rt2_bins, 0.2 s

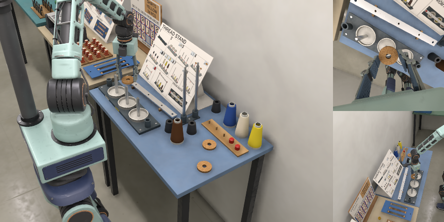R 393 381 173, 0 -1 -100, 75 -66 1, 57. Base. Camera -187 -1024 1151, 38 69 -62, 87 -49 0

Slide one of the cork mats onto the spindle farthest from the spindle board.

0 122 165 124 128 128 128 166 128 128 128
